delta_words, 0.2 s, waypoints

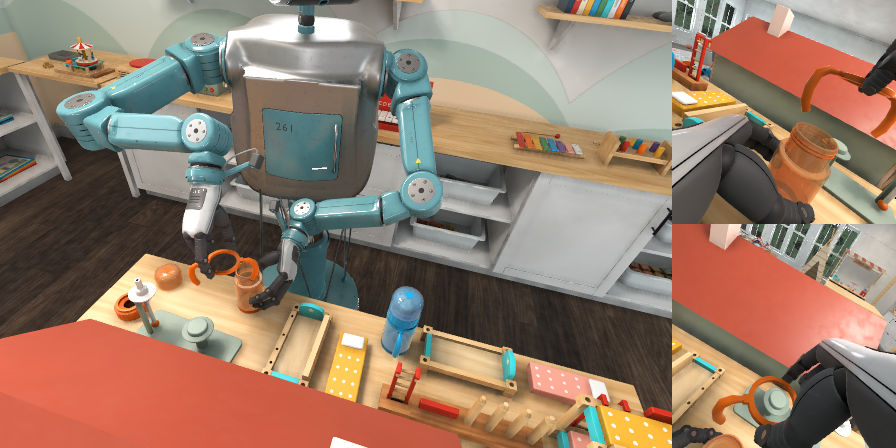R -181 479 475, 24 97 -9, -31 -2 -95, 37, tips 15 12 124, 15 83 126, 6 45 63. L -143 610 516, -79 41 -46, -50 0 87, 54, tips 15 -10 124, 21 -79 125, 4 -80 125. Base. Camera 1440, 4 63 78, 100 -7 0

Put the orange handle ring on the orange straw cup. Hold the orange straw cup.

R right 14 up 4 away 20 ccw 9 close 15t501511499i501489500m500500500 L right 0 close 15t500489499i500507499m500506499 B500500500
